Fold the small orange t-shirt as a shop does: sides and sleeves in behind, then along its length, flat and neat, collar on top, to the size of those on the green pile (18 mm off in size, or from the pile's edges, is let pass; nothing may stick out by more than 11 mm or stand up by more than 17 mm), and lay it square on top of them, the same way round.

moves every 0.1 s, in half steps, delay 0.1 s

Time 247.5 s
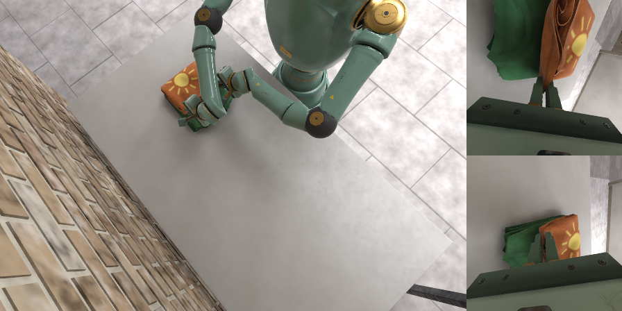C572 R437776379447576537446436555007e464713429 L466776408448576540447435554007e547716340

L500498502
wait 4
R502502500 L502502500
R502506498 L504506498
R504512496 L504512496
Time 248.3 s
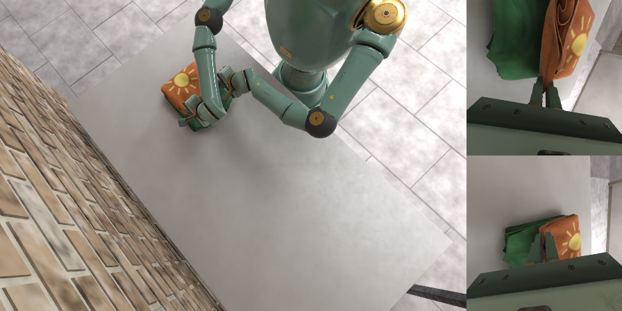C572 R437776379447576537446436555007e464713428 L466776408448576540447435554007e547716340

R506516494500500502500 L504516496
R506518496502500502500 L506518496502502502500
R504518496502500502500 L506518496
R504518496 L504518496502500502500
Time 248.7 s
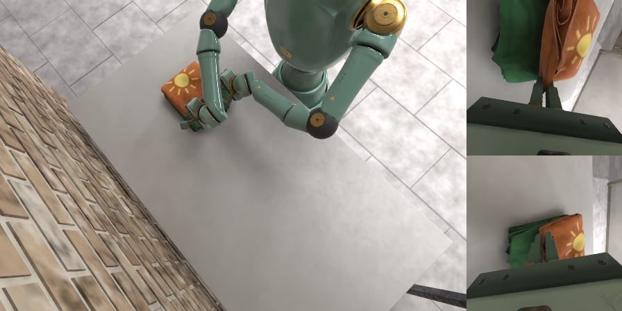C572 R438780378446576538447435554007e468715427 L467780407448575541448434554007e548718340

R502518496500500502500 L502518498502500500500
R502516498502500502500 L502518500504500500500
R502514498 L504516500
R502512500 L504512498502500500500
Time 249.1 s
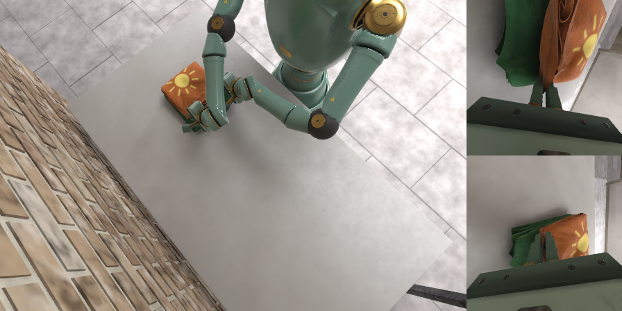C572 R439784378446575539448434554007e474717424 L467784406448574543448433553007e550720340

R500508500500500502500 L502508498
R500504500
L500502502
hold
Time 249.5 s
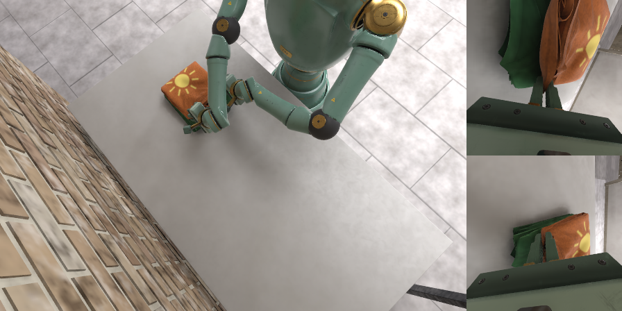C572 R439785378445574539448433553007e478717423 L468785406448574543448433553007e550721341

hold
hold
R498500502500500500506 L500500502500502500506
R498498502 L500498504
R498498502 L498498504
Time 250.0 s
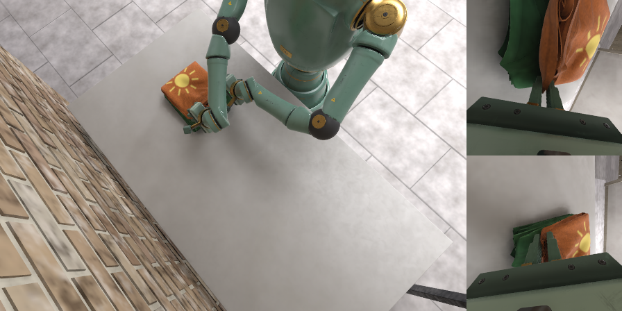C572 R439785378445574539448433553014e478717423 L468785406448574543449433553013e550721341

R500498502498500500505 L498498502500500500505
R504498498498500498500 L502498498500500498500
R506498494498500496503 L506500492498500496504
R508498490496500496500 L510500490494498496500
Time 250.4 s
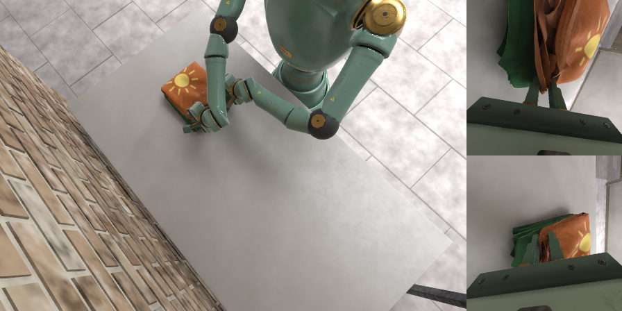C572 R439785378446575539448434554022e476717424 L467785406449574543448433553022e550721341

R512500489492498494500 L512500489492498494500
R515502485490498492500 L515502485490500492500
R517502483490500490500 L517504481490500490500e494476492
R521504479488500490500 L521506479489500488500
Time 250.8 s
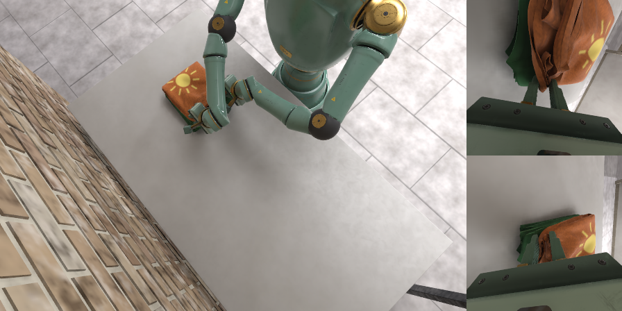C572 R441785375449579534444440557022e475717424 L470785403452579539445439556022e550719339

R521506479489498488500 L521506479487500487500
R513504487492498492500 L513504487
L506502496
hold
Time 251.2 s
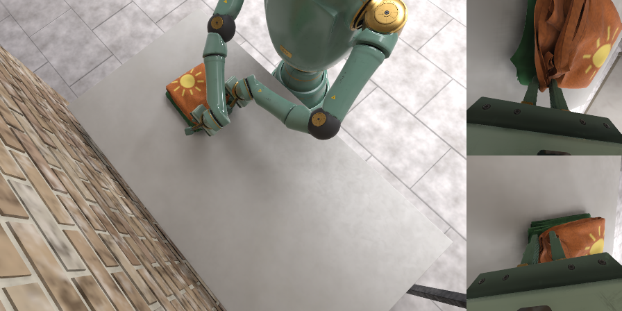C572 R445786371455584529440447560022e474716424 L473786400457584533441446560022e549714338

hold
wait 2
R500496502500500500508 L500498502500500498508
R498492502 L498496504
R498494502 L500498502
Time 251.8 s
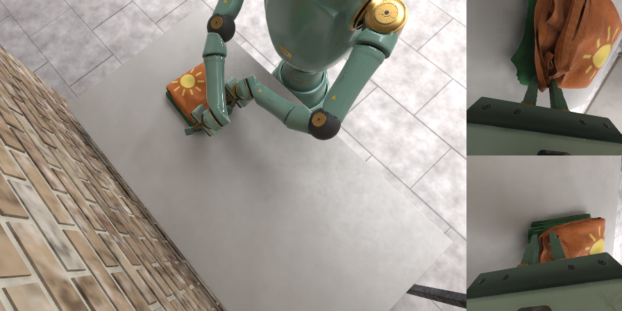C572 R445786371455584529440447560029e474716424 L473785400457584534441446560029e549714338

R498498502500500500510 L500498502500500500510
R500494504 L498494504
R498490504500500500510 L498492504500500500511
R498486504498500498500 L498486504498500500500
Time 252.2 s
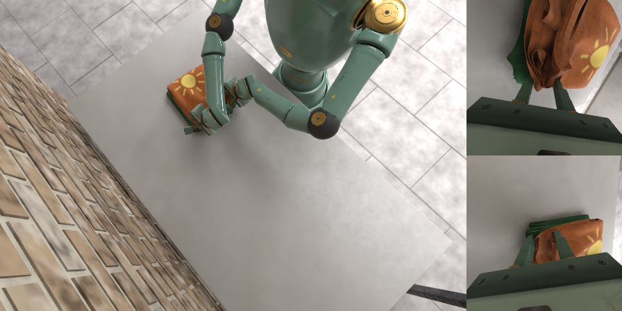C572 R444785372455584528440447560040e472716425 L473785400458584533440447560040e548713338

R500484502496500496506 L500486502496500498506
R502482498496500496500 L502482498494500496500
R504480496494500494504 L504480496494500494504
R506476494492500492500 L506476494492500492500
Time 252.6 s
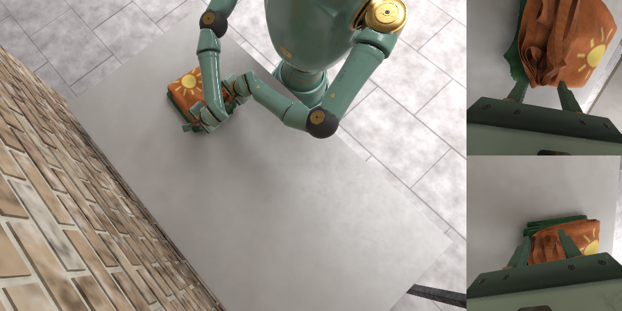C572 R444782372456586527439450561056e468715427 L473782400459586531439449561056e547711338

R506470494490500490500 L504468496490500492500
R504462498489498488500 L504460498488498490500
R500454502487498487500 L500454500487498487500
R494446508485500485500 L494448508485500483500
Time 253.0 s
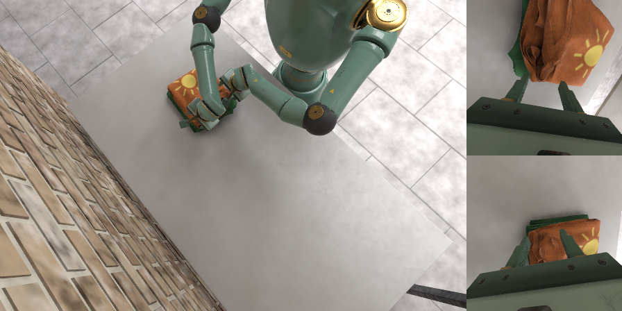C572 R445776370462590520435459564060e461712430 L474776399464590525436457564060e544704338

R487442515485500483500 L485442515483500483500
R477436525485498483500 L477436525483500485500
R473436533487498485500 L473434531485498485500
R468440537489500488500 L469440535487498487500
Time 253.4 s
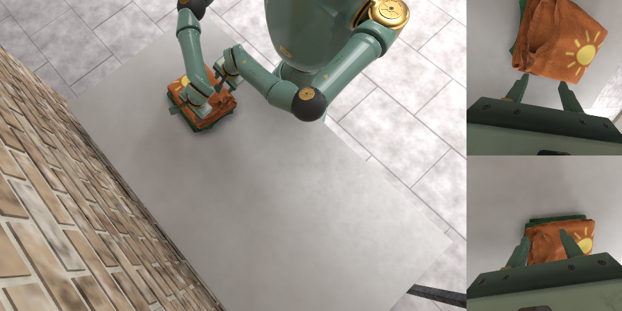C572 R443764373472596509431473567060e449707440 L471764402474596514432472568060e534691344

R469450535490500490500 L469448535490500490500
R473462529494500492500 L475462529492500494500
R481476521496500494500 L481474521494500496500
R492488512 L492488512
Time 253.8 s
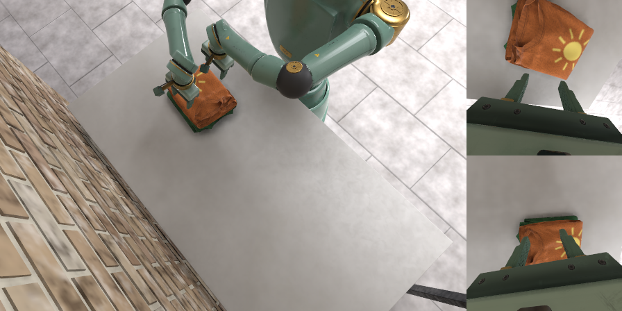C572 R436753380479598502429484568060e440703451 L465753409482598507430482569060e525681355

L498496504
hold
hold
hold
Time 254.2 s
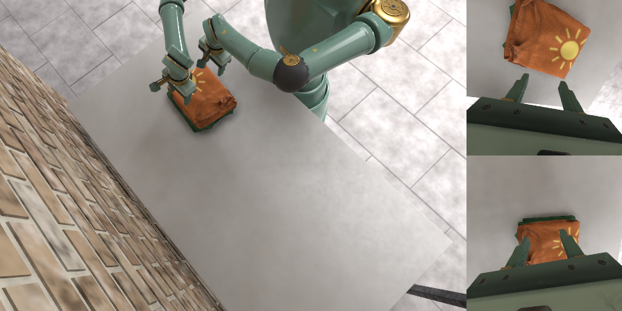C572 R435752381481598501429485569060e439703453 L464752410483598505430484569060e523680358

R504504498 L502506494498502500500
R510510494500504498496 L507512484494502500496
R514516491500506494500 L511520474492504500500
R518520489500508492494 L513522469490506500497
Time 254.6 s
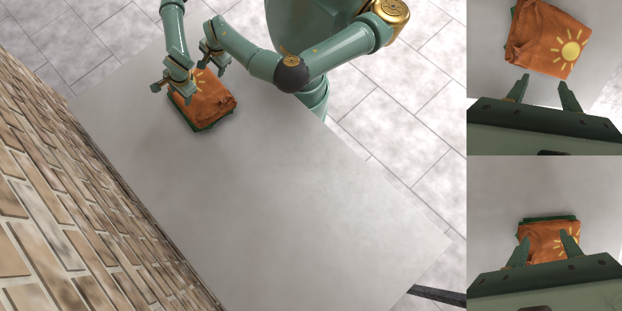C572 R436753381481598501429486569060e439703452 L464753409483598504430485570056e523680357

R521522487500508492500 L513526469488506499500
R521522487500508492497 L513526467488506501500
R519520487500508492500 L513526469488506501500
R519522487500508494500 L513526467488508499495
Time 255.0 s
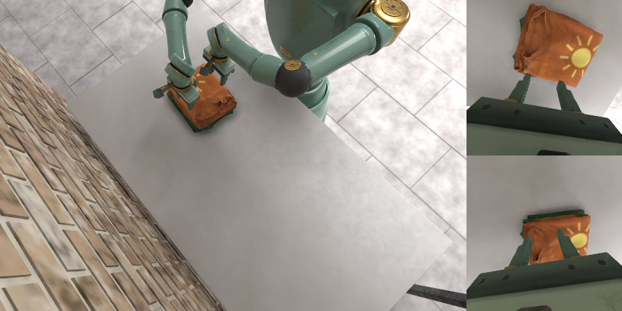C572 R439757378487599503433489573051e442705449 L467758402483598497433491574053e525682355

R521522487500508494500 L513526467488508499500
R521520487500508492496 L513526467488506499500
R516518489500508492500 L513524471488504499500
R516518491500508494500 L511520474490504500497
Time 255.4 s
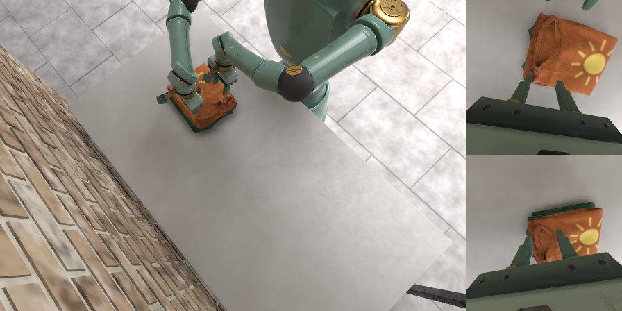C572 R443762375493600504437492577047e445708445 L469764395483598489437497578048e526684353

R512514493498506496500 L509514480492504500500
R510508494 L507510486494504500500
R506504496500502498500 L504506492
hold
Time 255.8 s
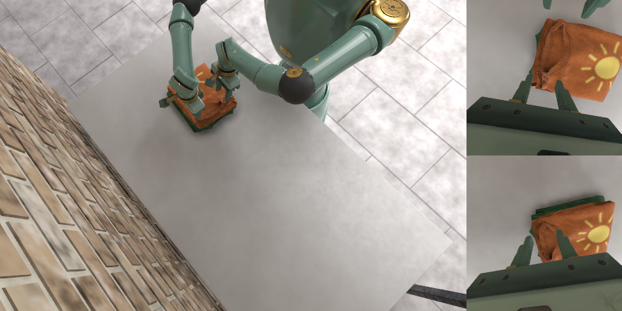C572 R446765374496600504440495580047e447709444 L471768390482597484440502580045e527685352

R500498500500500500500
hold
R500500502500500500497 L500498500500500500497
R500506504 L494502498502500498500
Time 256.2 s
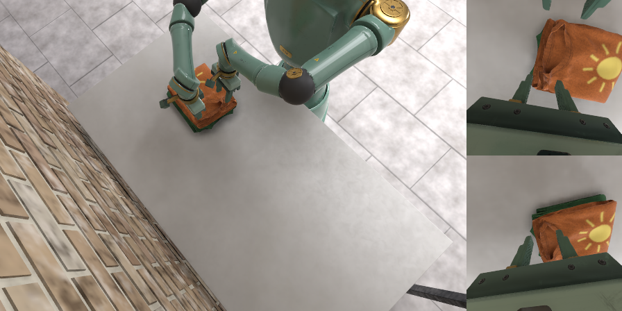C572 R446765373497600504440495580047e447709443 L471768390482597484440502580045e527685352

R498514506500500498500 L490508494
R498524510500500496500 L486516493504500494500
R498530510500500496496 L484520491506500494500
R500532508502500496500 L486522493506500494493
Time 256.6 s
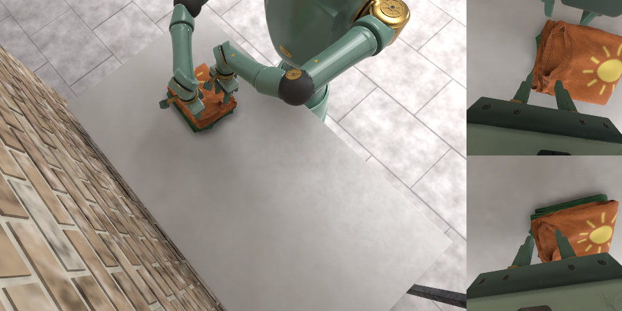C572 R446768374498600504440495580044e447711444 L469770389485598485440502580042e527687352

R500532504 L492526496506500494500
R502534502500500498500 L496528500
R500532502 L500530500
R500530502 L500528500
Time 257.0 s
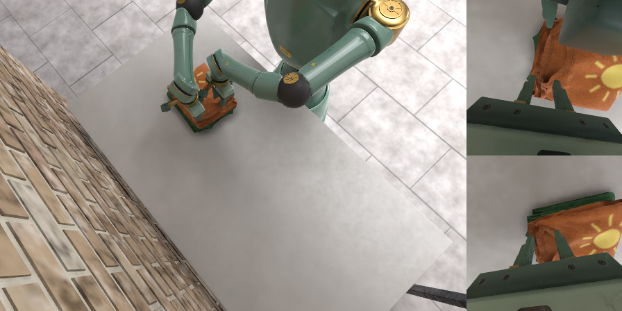C572 R446775375500600505440496580040e448715445 L467775388489599490440501580035e526692353

R500528500 L500528500
R502520500 L500522500
R502514500 L502516500
R502508500 L500508500
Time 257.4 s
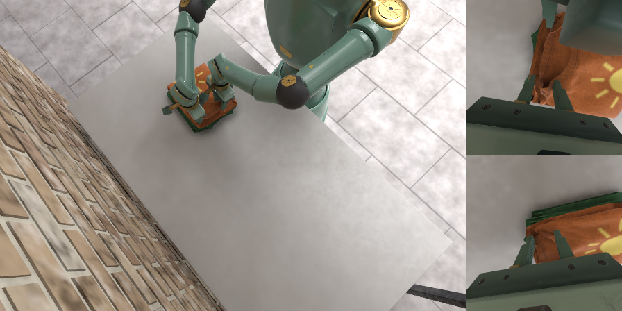C572 R445781376501600505440496580040e450718444 L467781388489599490440502580035e526696354

hold
hold
R500498500
R500498500500500500495 L502498500500500500494
